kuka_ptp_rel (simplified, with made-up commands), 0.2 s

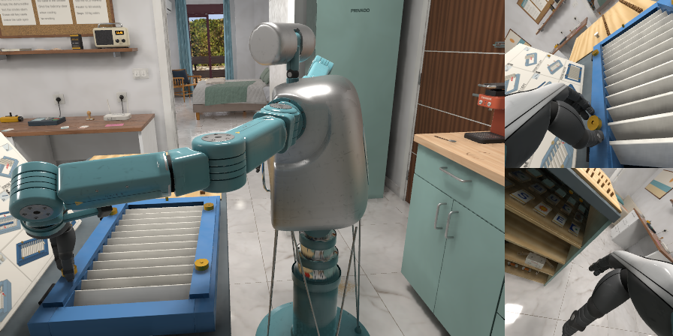R joints 26 111 -78 143 -11 -33 103, 262 -395 795, -8 0 -100, 100 0 -8, 96, tips 15 -12 123, 21 106 124, 4 106 125. L joints 107 88 -97 52 127 -83 -80, 400 645 950, 0 0 -100, -74 67 0, 34, tips 15 -22 124, 21 -71 125, 4 -70 125. Torso joints 247. Base. Camera -103 1096 1340, 27 -90 -33, -96 -28 -2

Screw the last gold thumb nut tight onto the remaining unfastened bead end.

L: PTP_REL {A1 -0.52, A2 7.25, A3 1.88, A4 13.40, A5 -6.30, A6 11.58, A7 19.37}
L: GRIP(33.6)
